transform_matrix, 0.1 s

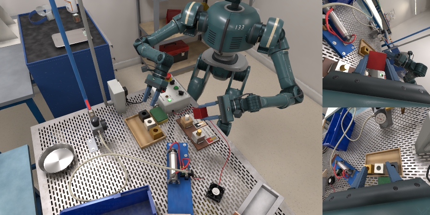R 589 -204 150, 70 -7 -71, -37 -88 -28, 53. L 576 54 188, 43 -86 -28, -50 -48 72, 44. Base. Camera 1222 174 892, -61 -30 -73, -45 89 1
right matrix: 0.613 -0.374 0.696 0.589 -0.460 -0.885 -0.070 -0.204 0.642 -0.278 -0.715 0.150; gripper: 0.053
left matrix: 0.751 -0.503 0.427 0.576 0.166 -0.482 -0.860 0.054 0.639 0.717 -0.278 0.188; gripper: 0.044
base: 0.000 0.000 0.000

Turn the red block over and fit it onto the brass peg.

right matrix: 0.635 -0.453 0.626 0.588 -0.434 -0.879 -0.196 -0.218 0.639 -0.147 -0.755 0.128
left matrix: 0.731 -0.529 0.430 0.570 0.059 -0.579 -0.813 0.061 0.679 0.620 -0.392 0.177; gripper: 0.034
